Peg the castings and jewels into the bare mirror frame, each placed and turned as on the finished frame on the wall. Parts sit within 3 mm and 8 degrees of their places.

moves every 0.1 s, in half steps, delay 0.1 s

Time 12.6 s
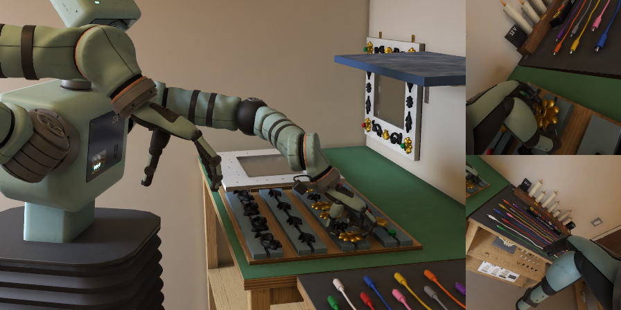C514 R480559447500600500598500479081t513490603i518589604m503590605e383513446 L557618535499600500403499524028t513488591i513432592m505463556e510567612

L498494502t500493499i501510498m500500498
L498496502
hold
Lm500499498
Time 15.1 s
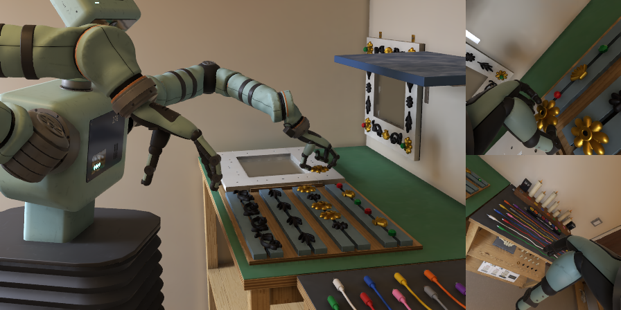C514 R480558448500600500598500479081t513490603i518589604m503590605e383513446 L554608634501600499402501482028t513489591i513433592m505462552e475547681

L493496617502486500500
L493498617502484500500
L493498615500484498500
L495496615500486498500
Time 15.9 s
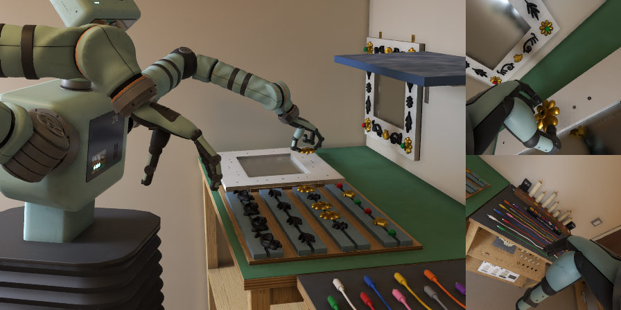C514 R480558448500600500598500479081t513490603i518589604m503590605e383514446 L553608683501600499407501462028t513489591i513433592m505462552e461539687

L493496617502486500500
L493498615500486500500
L494502609500486498500
L494510599502486498500
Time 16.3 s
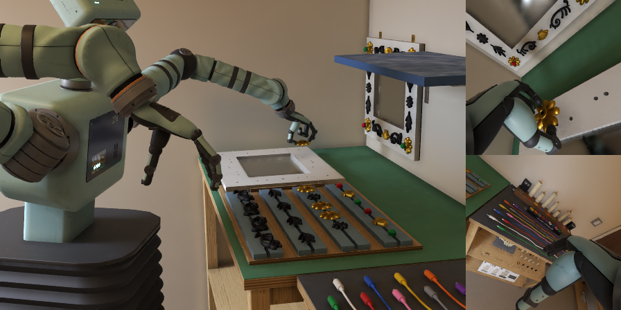C514 R480558448500600500598500479081t513490603i518589604m503590605e384514446 L552608709501600499412501452028t513489591i513433592m505462552e461541687

L495518575502490500500e528528493
L497526536
L500522510502498498500
L498510502
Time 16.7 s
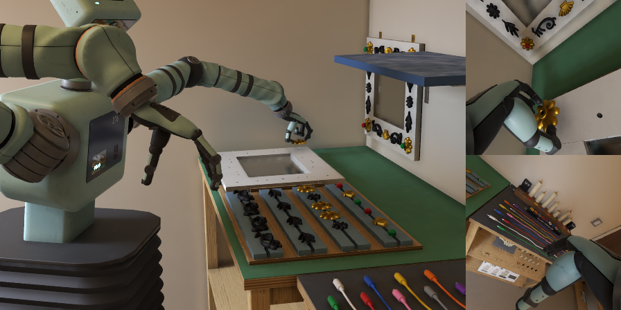C514 R480558448500600500598500479081t513490603i518589604m503590605e384514446 L552613726502600500416501446028t513489591i513433592m505462552e466547686

Lt501491498i501508498
hold
hold
hold
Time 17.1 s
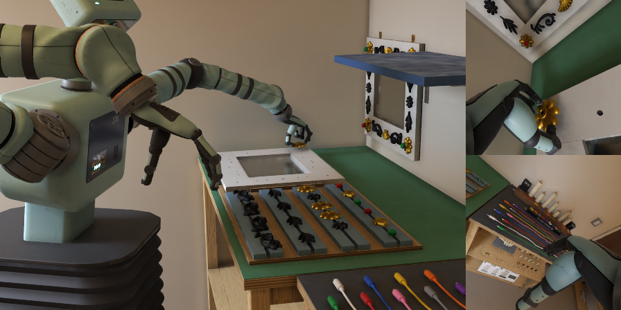C514 R480558448500600500598500479081t513490603i518589604m503590605e383514446 L551614726502600501416502446028t513488591i513433592m505462552e466547686

hold
L499496496
hold
L498496498
L498496498
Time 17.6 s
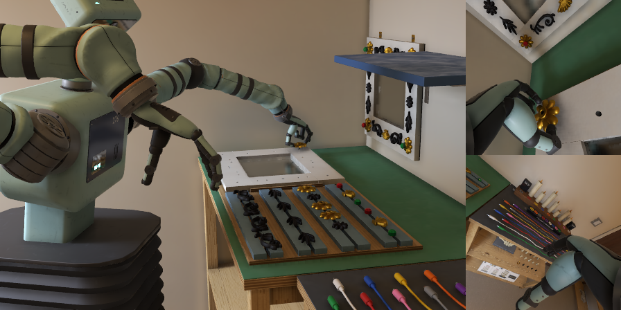C514 R480558448500600500598500479081t513490603i518589604m503590605e383514446 L552614725502600501416502446028t513488591i513433592m505462552e466547686

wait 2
L496496497498502500500
L497498495
L496498497
L496500497
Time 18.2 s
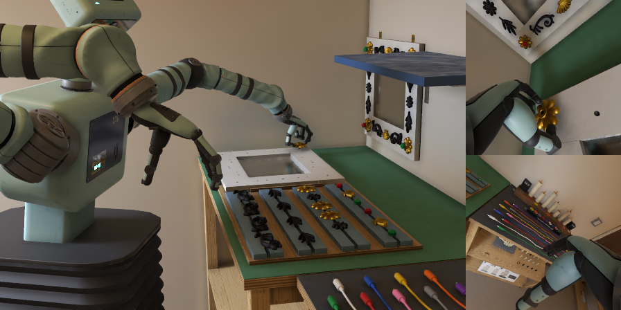C514 R480558448500600500598500479081t513490603i518589604m503590605e383514446 L552614725502600500416502446028t513488591i513433592m505462552e466547687

L498502498
L498504500
hold
hold
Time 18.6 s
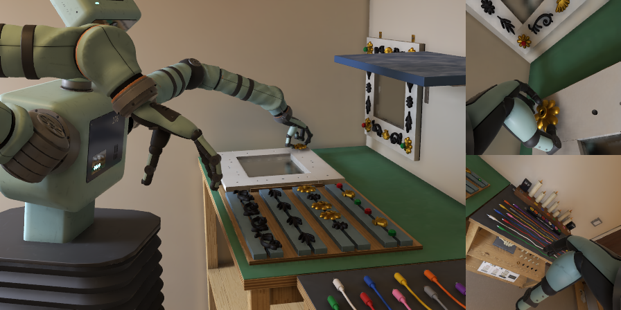C514 R480558448500600500598500479081t513490603i518589604m503590605e384514446 L551616725502600500416502446028t513488591i513433592m505462552e466548687

hold
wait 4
L498500500
L496506499t500494499i501507498
Lt500498500i500502500
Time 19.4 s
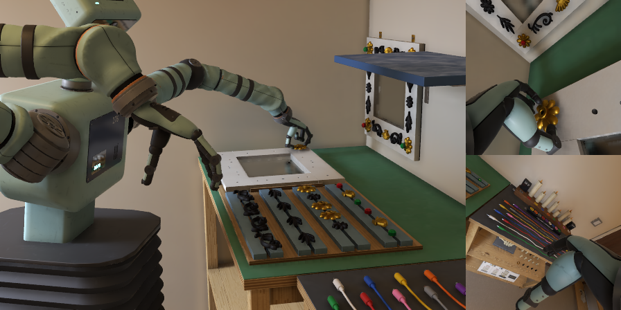C514 R480558448500600500598500479081t513490603i518589604m503590605e383514446 L551616725502600500416502446028t513488591i513433592m505462552e466548687

Lt500501500i500499500
Lt500502500i500498500
Lt500503500i500497500
Lt500503501i500497501m500501503
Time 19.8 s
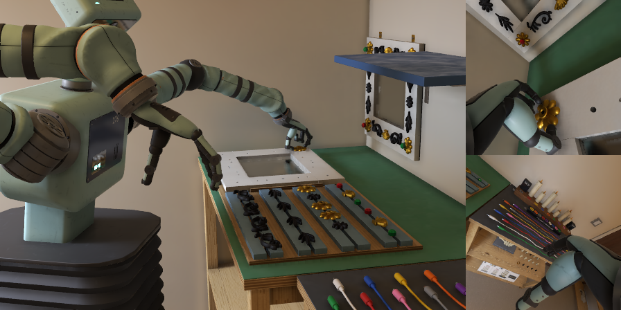C514 R480558448500600500598500479081t513490603i518589604m503590605e383514446 L551617725502600500416502446029t513489591i513432592m505462552e466548687

Lm500501506
Lm500502506
Lm500500506
Li500501500m500500504
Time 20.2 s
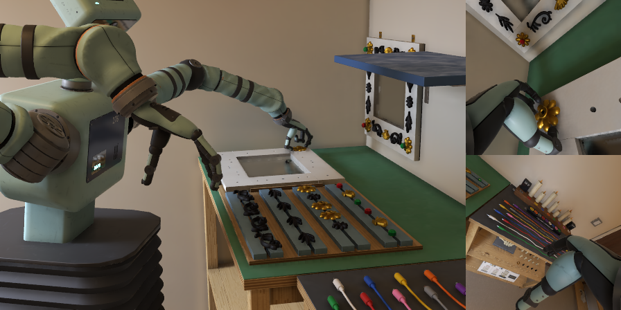C514 R480558448500600500598500479081t513490603i518589604m503590605e383514446 L551617725502600500416502446032t513491592i513429593m505464558e466548687

hold
Lm500500502
hold
L498494498
L498478498
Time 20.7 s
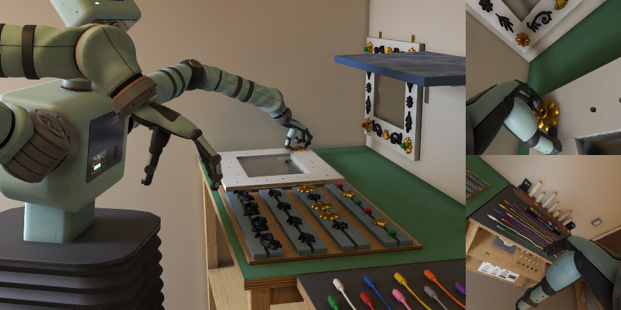C514 R480558448500600500598500479081t513490603i518589604m503590605e383514446 L551617725502600500416502446032t513491592i513430593m505464562e466548687

L498462489500502500500
L499456457500506500500
L499460422500512500500
L501472396500516500500
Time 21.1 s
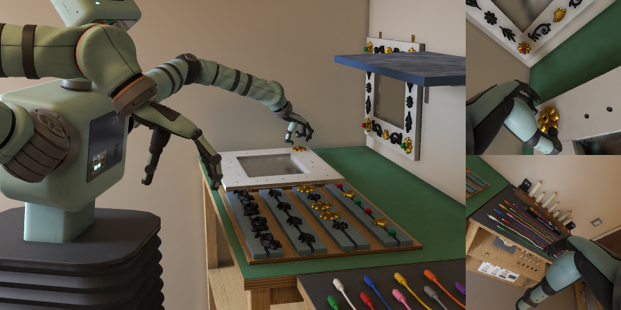C514 R480558448500600500598500479081t513490603i518589604m503590605e383514446 L552609716502600500413502450032t513492592i513430593m505464562e462542687

L499488384500518500500
L500496378498518500500
L500498378498518502500
L500498378498518502500
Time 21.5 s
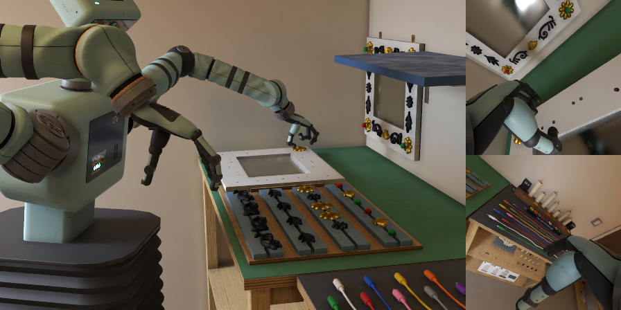C514 R480558448500600500598500479081t513490603i518589604m503590605e384514446 L552608693502600500408502461032t513492592i513430593m505464562e460538687

L500498378498518502500
L500496378500518500500
L500498378500518500500
L500498378498520502500
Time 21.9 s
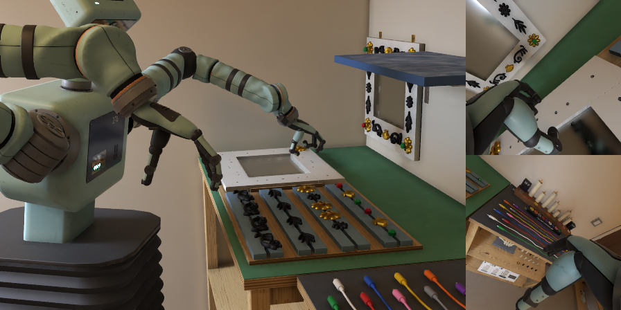C514 R480558448500600500598500479081t513490603i518589604m503590605e384514446 L552608667502600500404502473032t513492592i513430593m505464562e462539687

L500496380498520502500
L500498382500518502500e549524481
L500496380500518500500e554526474
L500496380500518500500e557526471
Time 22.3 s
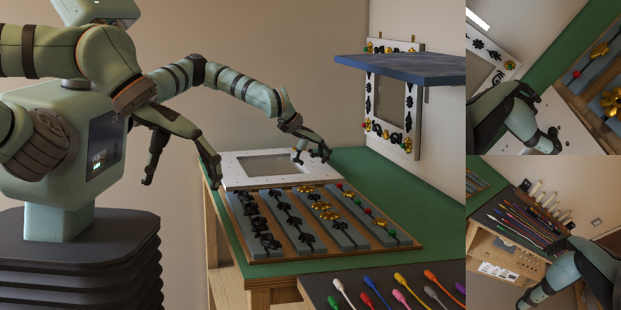C514 R480558448500600500598500479081t513490603i518589604m503590605e383513446 L552608636501600500401501489032t513492592i513430593m505464562e474546682

L500500382498518500500
L502496380498518500500
L500496382500518500500
L500496382500518500500
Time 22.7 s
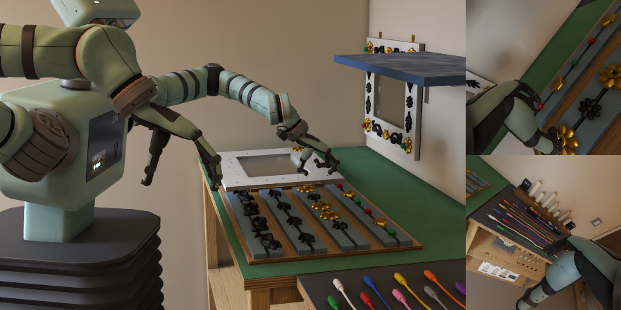C514 R480559447500600500598500479081t513490603i518589604m503590605e383513446 L552608610501600500400501503032t513492592i513430593m505464562e487553673

L500496382500518500500
L500498382500518500500
L499500384500518500500
L499506392498516500500e546516422
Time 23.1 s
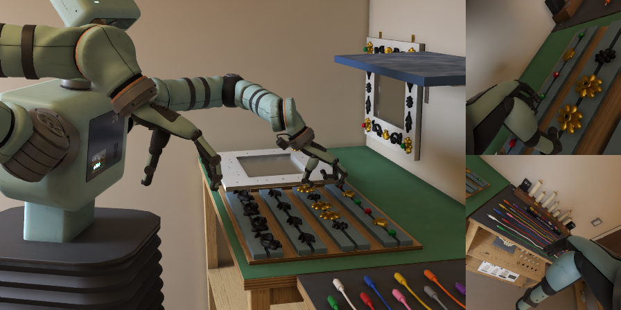C514 R480559447500600500598500479081t513490603i518589604m503590605e383513446 L552608583500600501401500517032t513492592i513430593m505464562e500558656

L501512406498514500500
L500520441498510500500
L499526475
L497516495
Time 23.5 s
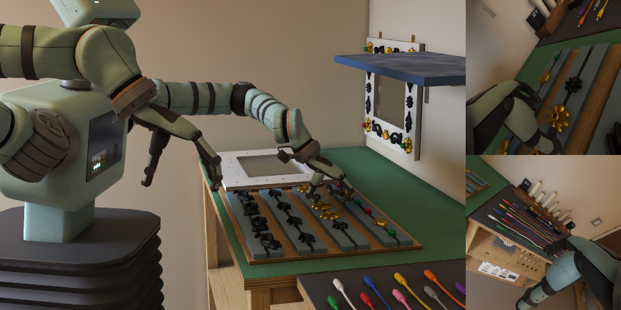C514 R480559447500600500598500479081t513490603i518589604m503590605e383513446 L552613569500600500403500524032t513492592i513430593m505464562e505562646

hold
hold
L500498502
L500500502
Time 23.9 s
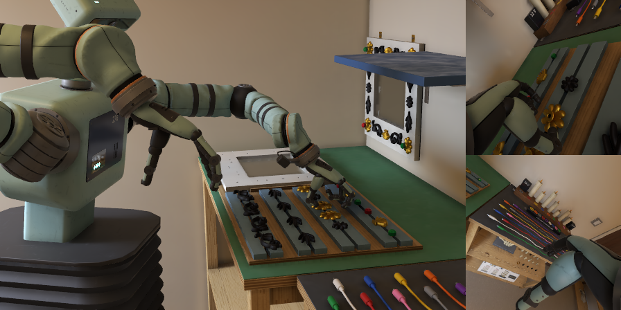C514 R480559447500600500598500479081t513490603i518589604m503590605e383513446 L552614569500600500403500524032t513492592i513430593m505464562e505563646

L500508502
L500516502
L500516502502502500500
L498514502
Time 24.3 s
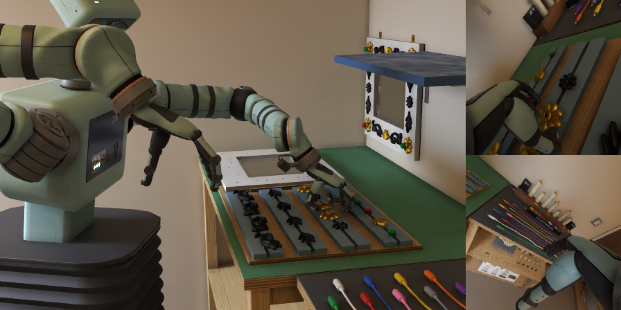C514 R480559447500600500598500479081t513490603i518589604m503590605e383513446 L552617569500600500403500524032t513492592i513430593m505464562e505564645

L498512502500500500500
L498510502
hold
L498502502
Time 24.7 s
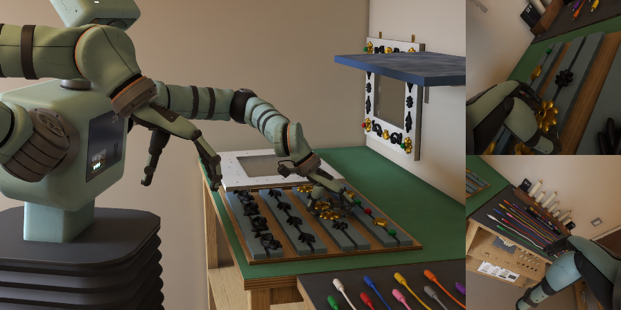C514 R480559447500600500598500479081t513490603i518589604m503590605e383513446 L552619569500600500403500524032t513491592i513430592m505464562e505566645

Lt500498499i500502499
Lt500496499i500505499
hold
Li501505500
Lt500499500i500502499
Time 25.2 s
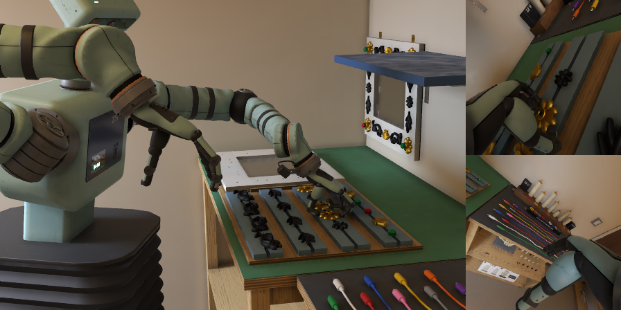C514 R480559447500600500598500479081t513490603i518589604m503590605e383513446 L552619569500600500403500524029t513490591i513433591m505464562e505566645

Lt500497500i500503499m500500498
Lm500500497
L500498502t501495499i501505499
Lm500500497
L500496502
L498494502i501507499m500500498
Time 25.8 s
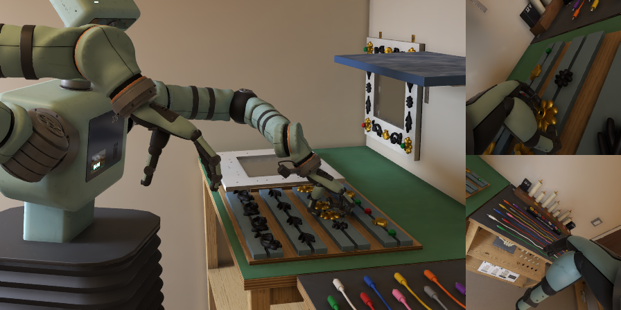C514 R480559447500600500598500479081t513490603i518589604m503590605e383513446 L552619569500600500403500524028t514488591i513432591m505464559e505566645

L498494502
L498492502t499495499m500500498
L498488502t499494499i501508499
L498488502
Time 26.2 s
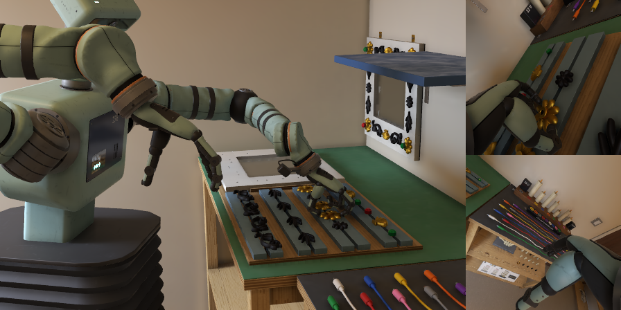C514 R480559447500600500598500479081t513490603i518589604m503590605e383513446 L552619569500600500403500524028t514488591i513432591m505464557e505565645

L498492502t500493498i501510498m500499498
hold
L500496502
Lt500492498m500499498
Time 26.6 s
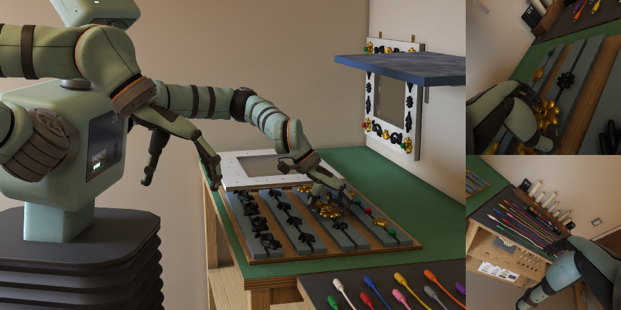C514 R480559447500600500598500479081t513490603i518589604m503590605e383513446 L552617569500600500403500524028t513488591i513433592m505463555e505565645

hold
hold
L497498504
L497500505
hold
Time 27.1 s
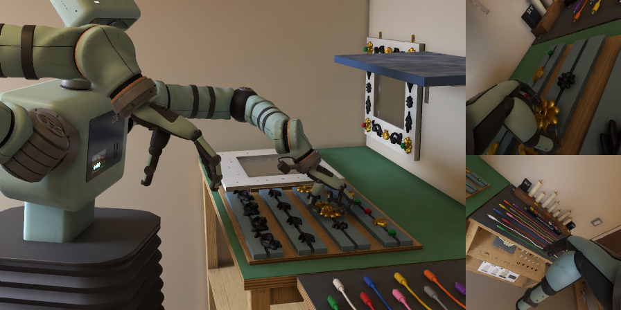C514 R480559447500600500598500479081t513490603i518589604m503590605e383513446 L552617569500600500403500524028t513488591i513432592m505462553e505565645

hold
hold
L500478502
L500458510
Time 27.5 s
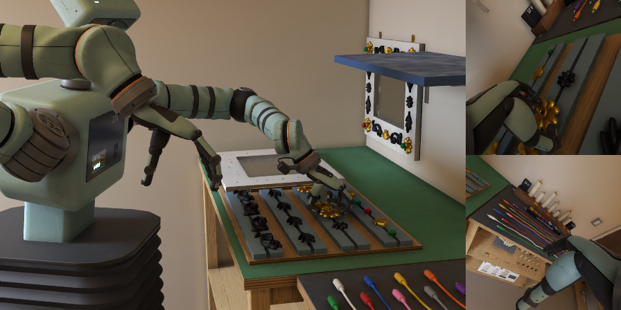C514 R480559447500600500598500479081t513490603i518589604m503590605e383513446 L552616569500600500403500524028t513488591i513432592m505462553e505564646

L503454546
L508458583
L511474608498498498500
L514488621
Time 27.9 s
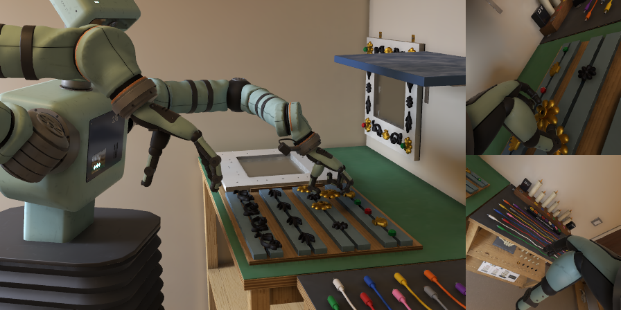C514 R480559447500600500598500479081t513490603i518589604m503590605e383513446 L554608585501600500403501524028t513488591i513432592m505462553e499558658

L513496625
L514498623
L514498621500498498500
L514496621
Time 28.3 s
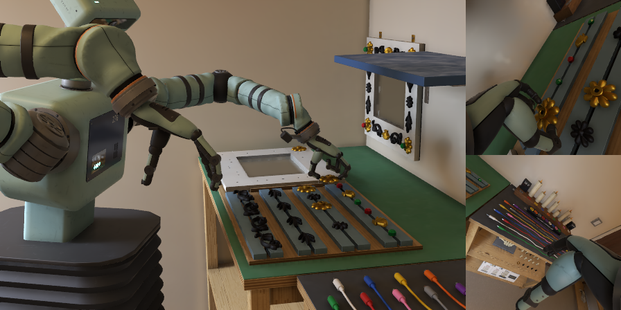C514 R480558448500600500598500479081t513490603i518589604m503590605e383513446 L558608609501600500403501523028t513488591i513432592m505462553e489555671

L514496623
L514498623
L511506615500500498500
L511516598e474488515
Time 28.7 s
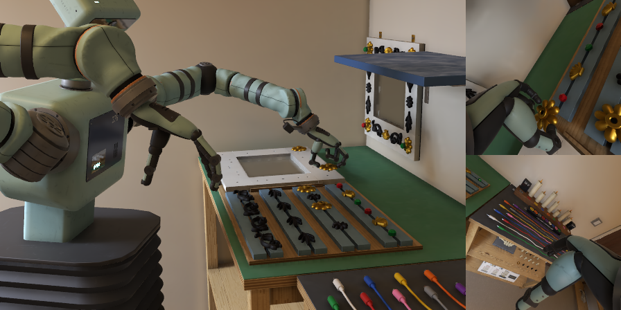C514 R480558448500600500598500479081t513490603i518589604m503590605e383513446 L562609639502600499403502523028t513488591i513432592m505462553e476550681

L506524562500498498500
L503528527
L499518506
hold
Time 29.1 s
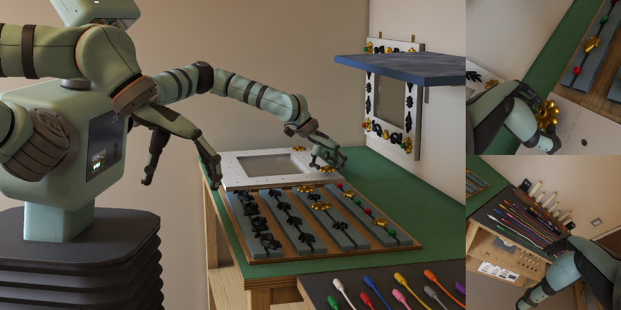C514 R480559448500600500598500479081t513490603i518589604m503590605e383513446 L563614647503600499403503522028t513488591i513432592m505462553e475550682

hold
hold
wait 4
L496498497
L496500497500500502500
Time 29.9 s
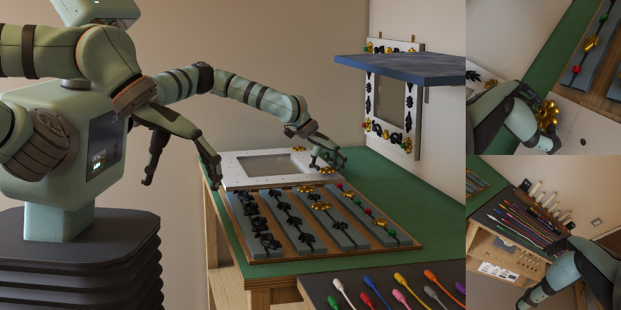C514 R480559448500600500598500479081t513490603i518589604m503590605e383513446 L563614647503600499403503522028t513488591i513432592m505462553e475550682

hold
L498500500
L498502500
L498504500
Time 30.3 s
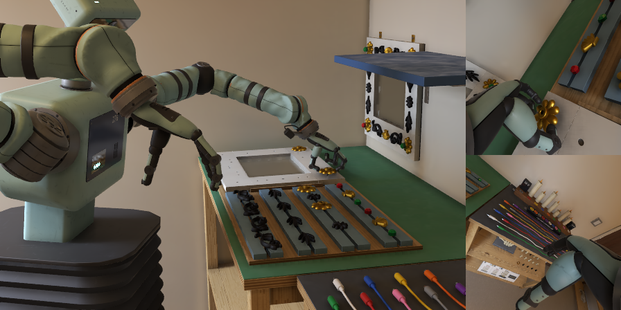C514 R480558448500600500598500479081t513490603i518589604m503590605e383513446 L563615647502600499402502522028t513488591i513432592m505462553e475550682

L498502500
L498502500
hold
hold
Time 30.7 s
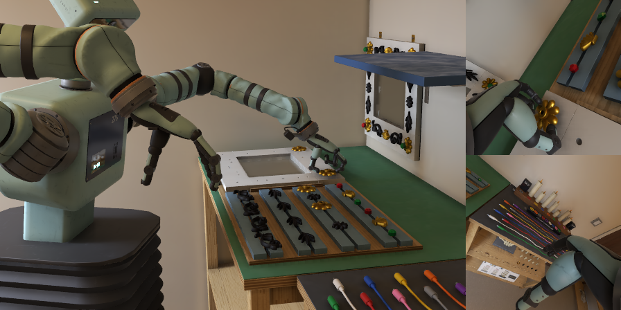C514 R480558448500600500598500479081t513490603i518589604m503590605e384513446 L563616647502600499402502522028t513488591i513432592m505462553e475551682

L498502500
L498506500t499494499i501508498
L498504500t500498500i501503500
Lt500501500i500499500
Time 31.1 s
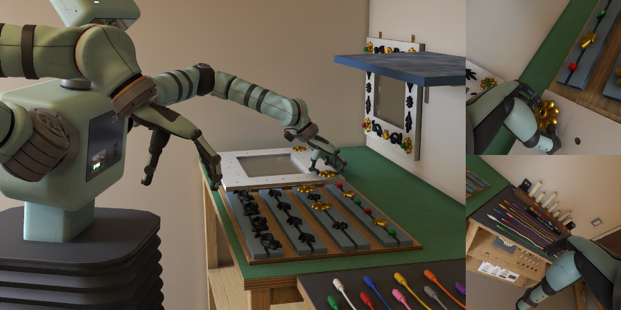C514 R480559448500600500598500479081t513490603i518589604m503590605e383513446 L563617647502600499402502522028t513488591i513433592m505462553e475552682

Li500498500
Lt500502500i499497500
Lt500503501i499497501
Li500498501
Lm500501504
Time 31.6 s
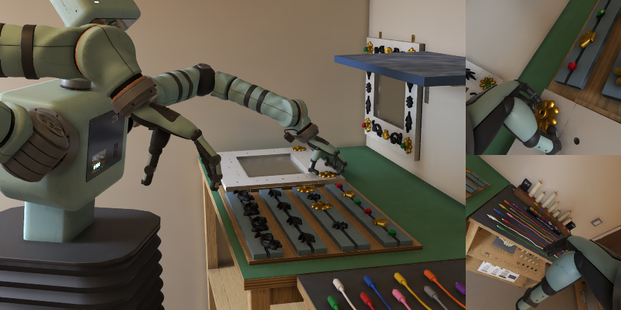C514 R480558448500600500598500479081t513490603i518589604m503590605e383513446 L563617647502600499402502522032t513491592i512430593m505462553e475552682

Lm500501505
Lt500501500
hold
hold
L498480500
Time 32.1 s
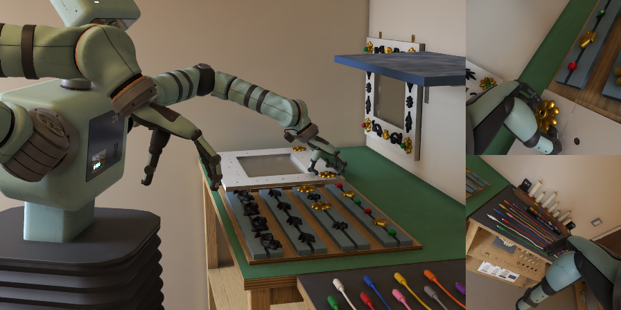C514 R480558448500600500598500479081t513490603i518589604m503590605e383513446 L563617647502600499402502522033t513492592i513429593m505463558e475552682

L497462493t500497499i500503499m500501505
L495456464t500495499i500505499
L493458433
L492470407502502500500i500503499
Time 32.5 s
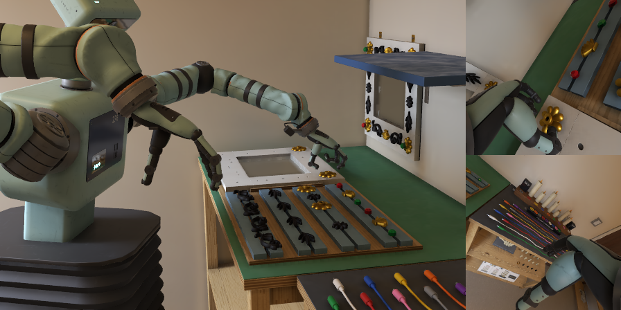C514 R480558448500600500598500479081t513490603i518589604m503590605e383513446 L562612643502600499402502522029t513490591i513432592m505464561e475549682

L491486392
L490494388t501496499i501504499m500500499
L490498388t500499500i500501500m500499500
L490498388t500497499i500503499m500500499
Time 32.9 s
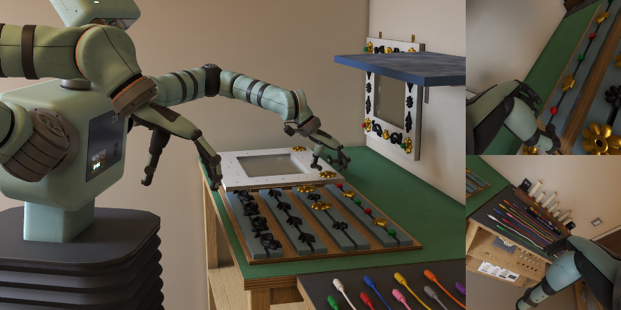C514 R480559447500600500598500479081t513490603i518589604m503590605e383513446 L560608618502600500403502523023t513486591i514436591m505464562e486554674

L490496388500500502500t500501500i500499500m500500501
L490496388e555514438
L490496388i500499501
L490498388500502500500
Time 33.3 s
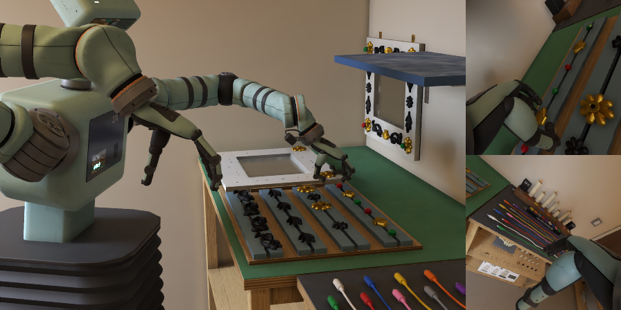C514 R480559447500600500598500479081t513490603i518589604m503590605e383513446 L558608593501600500403501523023t513486590i514436591m505464563e498557660

L490498388m500500499
L490498388
L489498392
L489508402
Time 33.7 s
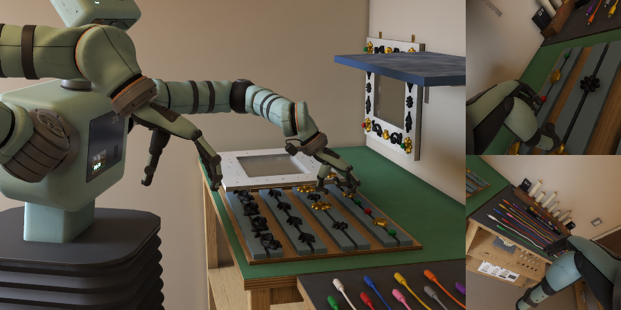C514 R480559447500600500598500479081t513490603i518589604m503590605e383513446 L556608568500600501403500523024t513486590i514436592m505464562e507560641

L490516416498502500500
L494524450
L497526483498500500500
L498516500
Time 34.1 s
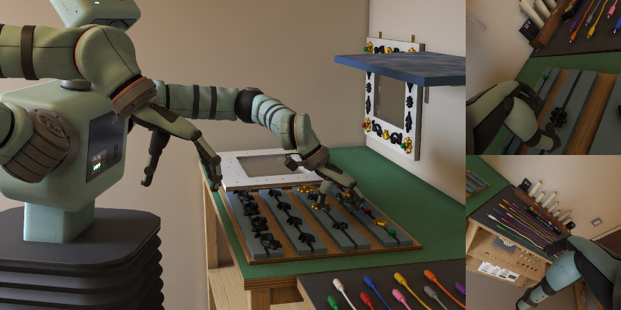C514 R480559447500600500598500479081t513490603i518589604m503590605e383513446 L555613552500600500403500524024t513486590i514436592m505464562e509564630

L497504504
L497498504500500500500
hold
L500498502
